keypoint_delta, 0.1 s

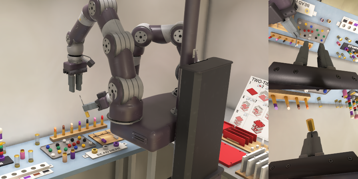R -187 701 1739, -88 42 22, -27 -6 -96, 3. L -230 591 1686, 0 100 0, -70 0 -71, 26. Base. Camera 902, 2 33 94, 100 -5 0

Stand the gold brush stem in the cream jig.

R494511487482465489487466497 L500500500
